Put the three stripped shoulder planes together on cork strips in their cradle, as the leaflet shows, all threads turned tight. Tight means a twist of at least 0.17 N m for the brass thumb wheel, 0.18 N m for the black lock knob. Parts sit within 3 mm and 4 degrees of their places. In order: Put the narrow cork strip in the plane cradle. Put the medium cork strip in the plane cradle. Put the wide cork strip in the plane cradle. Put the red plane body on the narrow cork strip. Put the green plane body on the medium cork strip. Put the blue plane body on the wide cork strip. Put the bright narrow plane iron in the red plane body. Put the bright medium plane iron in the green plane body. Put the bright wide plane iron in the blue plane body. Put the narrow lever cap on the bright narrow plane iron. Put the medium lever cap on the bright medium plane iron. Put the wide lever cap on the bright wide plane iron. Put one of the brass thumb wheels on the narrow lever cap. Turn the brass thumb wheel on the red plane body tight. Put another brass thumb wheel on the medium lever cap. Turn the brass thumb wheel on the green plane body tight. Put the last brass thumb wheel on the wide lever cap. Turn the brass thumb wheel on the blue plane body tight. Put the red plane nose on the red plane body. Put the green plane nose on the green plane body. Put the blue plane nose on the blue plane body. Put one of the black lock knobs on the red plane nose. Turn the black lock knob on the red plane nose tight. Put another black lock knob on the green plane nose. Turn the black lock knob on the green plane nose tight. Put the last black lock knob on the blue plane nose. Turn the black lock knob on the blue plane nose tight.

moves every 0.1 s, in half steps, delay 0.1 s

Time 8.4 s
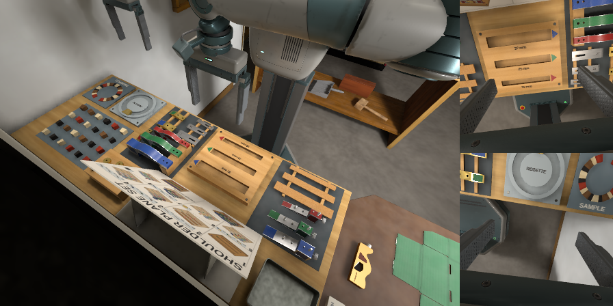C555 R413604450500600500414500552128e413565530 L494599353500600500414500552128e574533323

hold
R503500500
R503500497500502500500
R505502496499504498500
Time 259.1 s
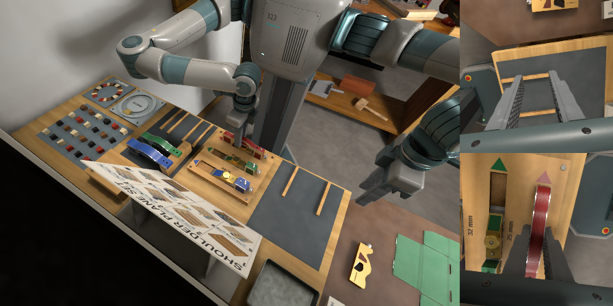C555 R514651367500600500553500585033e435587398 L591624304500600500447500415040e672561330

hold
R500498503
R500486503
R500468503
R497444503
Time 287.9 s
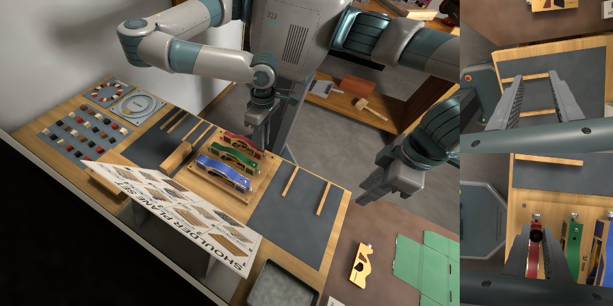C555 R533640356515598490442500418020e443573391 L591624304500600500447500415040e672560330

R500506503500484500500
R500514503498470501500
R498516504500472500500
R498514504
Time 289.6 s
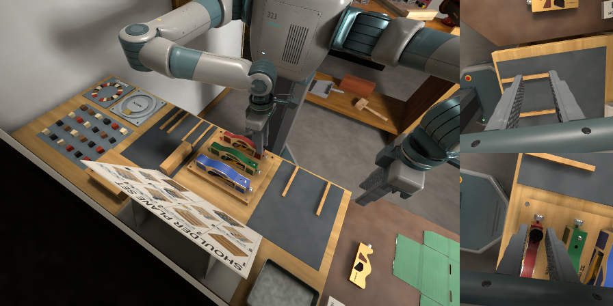C555 R533644356516598492454500411028e443576391 L591624304500600500447500415040e672560330

R500498503505500512500
R498498501510500521500
R500498503512500524500
R498498501511500522500
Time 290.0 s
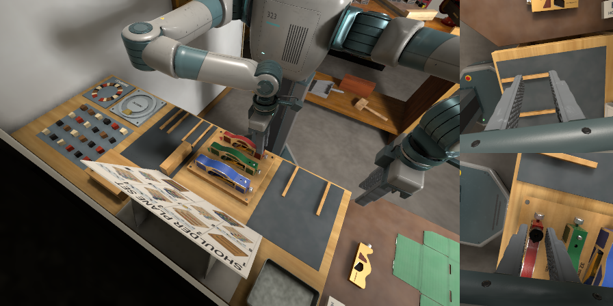C555 R533644356508600496454500411028e446574389 L590624304500600500447500415040e672560330

R498500504507500515500
R497498503504500507500
hold
R498498504
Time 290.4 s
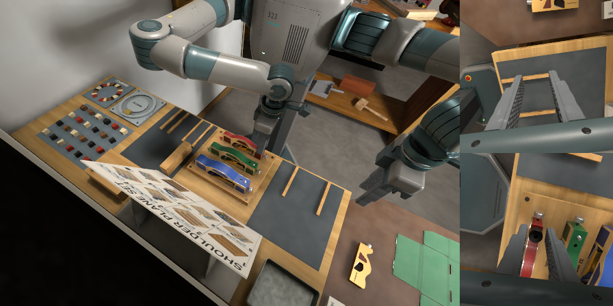C555 R533644356500600500454500411028e453571385 L591624304500600500447500415040e672560330

hold
R501498504500500500472
R500498503
hold
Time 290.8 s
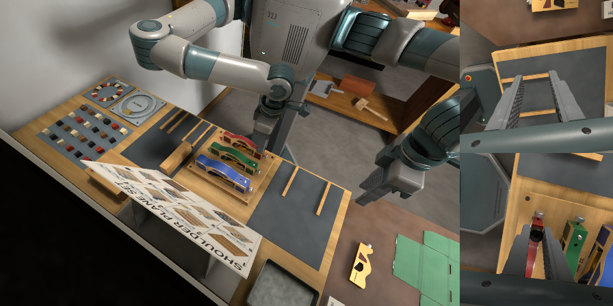C555 R533644356500600500454500411019e453571385 L591624304500600500447500415040e672560330

hold
R500498503500508500500
R500498503500546500500
R500498503500590500500
R500498503500624500500
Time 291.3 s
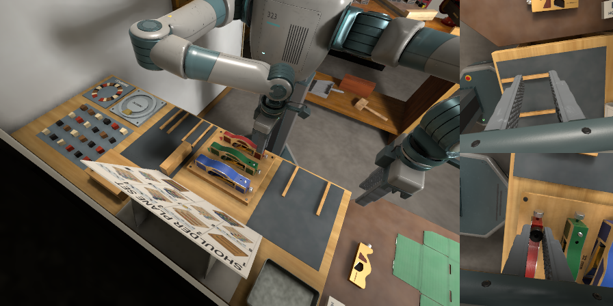C555 R533644356500600500442500418019e453571385 L591624304500600500447500415040e672560330

R500498503500636500500e500498500
R500498503500640500500
R500498503500640500500
R500498503499640498500
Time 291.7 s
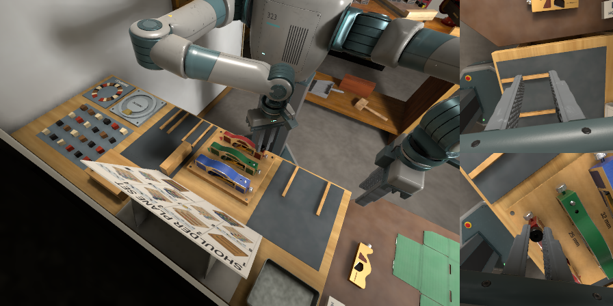C555 R533644356500600500401500484019e453570385 L591624304500600500447500415040e672560330

R500498503499640498500e498496501
R500498503499640498500
R500498503500640500500
R501498502500640500500
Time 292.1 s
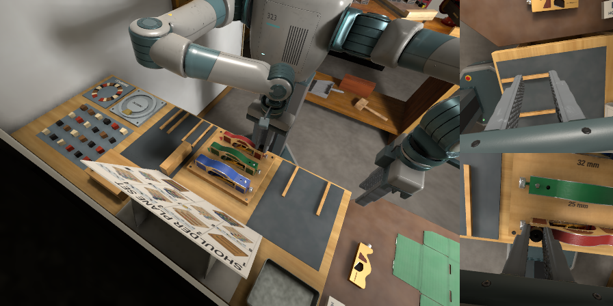C555 R532644356500600500422500563019e453569385 L591624304500600500447500415040e672560330

R501498502500640500500
R501498502499640498500
R501498502499640498500e498494501
R501498502499640498500
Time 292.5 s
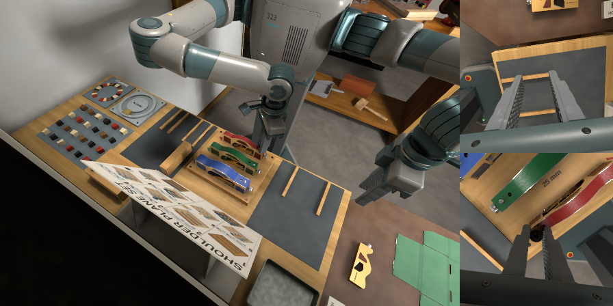C555 R532644356500600500494500600019e453569385 L590624304500600500447500415040e672560330

R501498502500640500500
R501498502500640500500
R501498502498640501500
R501498502498640501500
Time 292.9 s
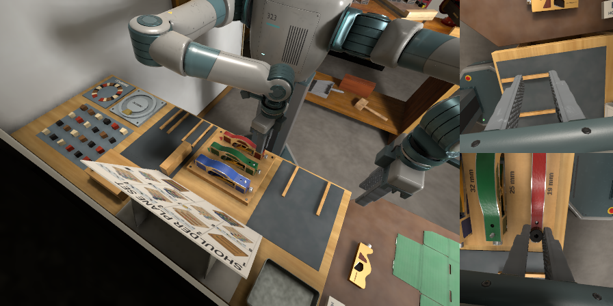C555 R532644356500600501570500572019e453568385 L591624304500600500447500415040e672560330

R501498502498640501500
R501498502499640498500
R501498502499640498500e498494501
R501498502500640500500
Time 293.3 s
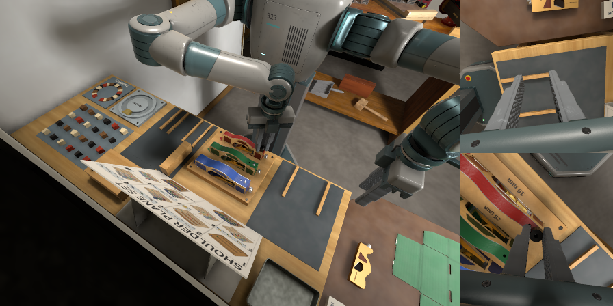C555 R533644356500600500600500496019e453568385 L591624304500600500447500415040e672560330

R501498502500640500500
R501498502500640500500
R501498502500640500500
R501498502500640500500
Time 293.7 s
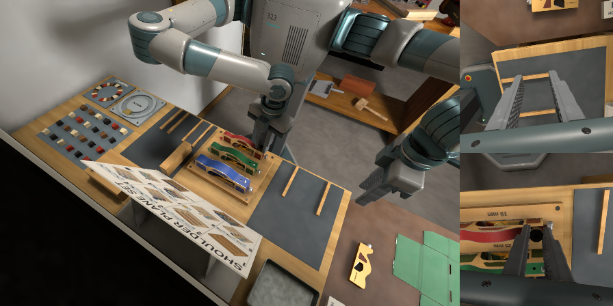C555 R533644356500600500564500424019e453566385 L591624304500600500447500415040e672560330

R501498502500632500500e506492498
R501498502500594500500
hold
R500498503500516500500
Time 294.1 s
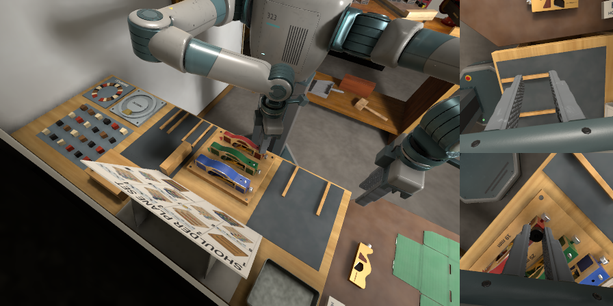C555 R533644356500600500501500400019e454565385 L591624304500600500447500415040e672560330

hold
hold
R500498503500500500510
R501498502500500500509
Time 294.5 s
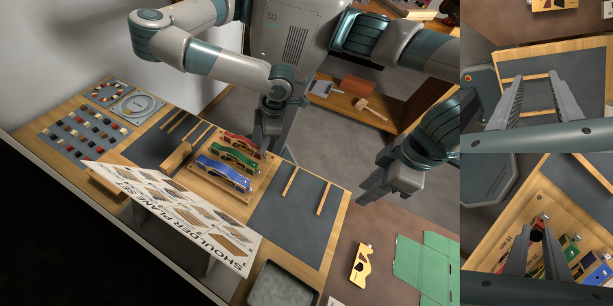C555 R533644356500600500497500400019e454565385 L591624304500600500447500415040e672560330

hold
hold
R498498504499492498500
R498498504499452498500
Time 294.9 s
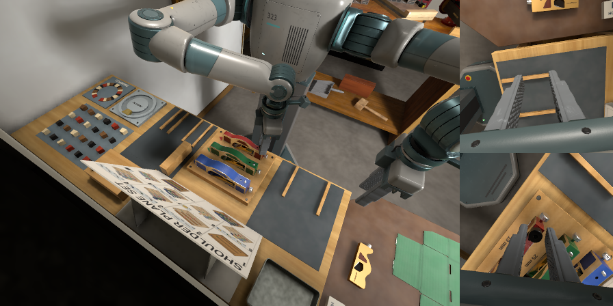C555 R533644356500600500497500400028e454565385 L591624304500600500447500415040e672560330

R498498504500408500500
R500498503500374500500
R500500503500362500500
R500500503500358500500
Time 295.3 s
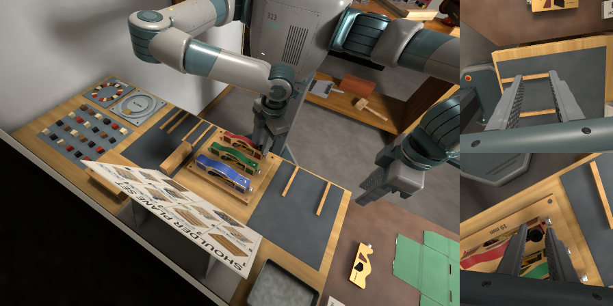C555 R533644356500600500548500412028e454566385 L591624304500600500447500415040e672560330

R498498501497358500500
R498498501497358500500e500502500
R500498503499358498500
R500498503500358500500
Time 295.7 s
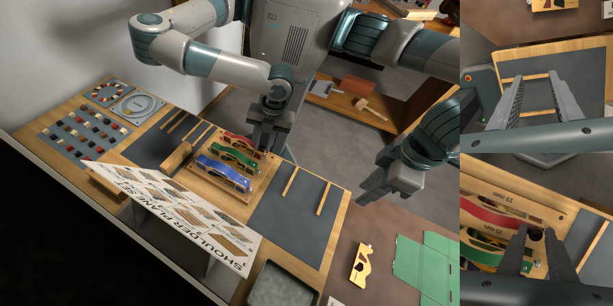C555 R533644356500600500598500478028e453567385 L591624304500600500447500415040e672560330

R500498503500358500500
R500498503500358500500
R500498503500358500500
R498498504500358500500
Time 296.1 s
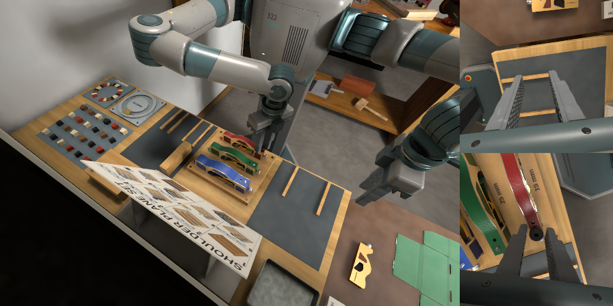C555 R533644356500600500581500559028e453568385 L591624304500600500447500415040e672560330

R500498503500358500500
R500498503500358500500
R500498503500360500500e502504499
R500498503499360498500
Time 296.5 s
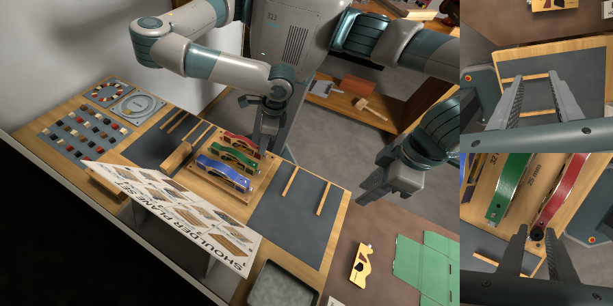C555 R533644356500600500510500600028e453569385 L591624304500600500447500415040e672560330

R500498503499358498500
R500498503500358500500
R500498503500358500500
R500500503500358500500
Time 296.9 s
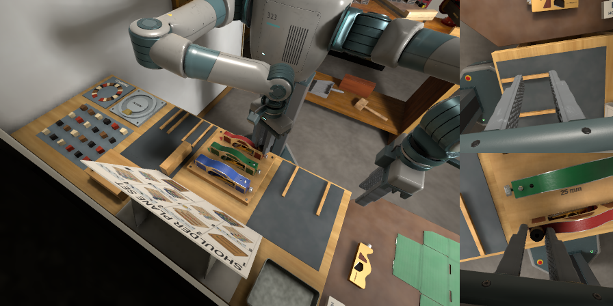C555 R533644356500600500432500574028e453570385 L590624304500600500447500415040e672560330

R500500503500358500500e500498500
R498498504498358501500
R498498504498358501500
R500498503500358500500
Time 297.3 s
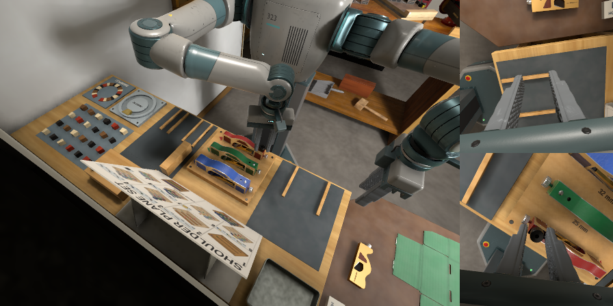C555 R533645356500600500400500498028e453570385 L591624304500600500447500415040e672561330

R500498503500366500500
R498498501500406500500
R500498503500450500500
hold
